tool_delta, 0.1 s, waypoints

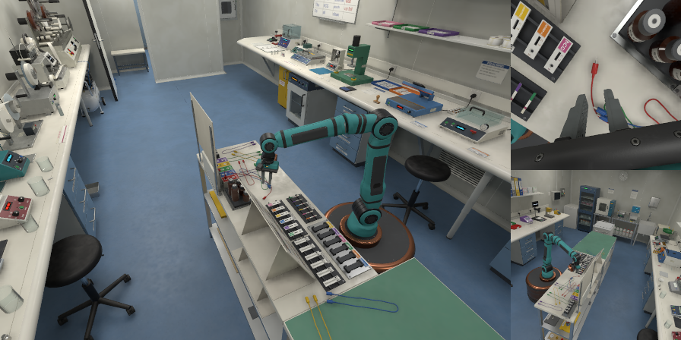R 54 885 1114, -3 99 -11, -97 0 25, 24. Camera 981, 0 59 81, 100 1 0

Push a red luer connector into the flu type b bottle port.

R512499512497507526500
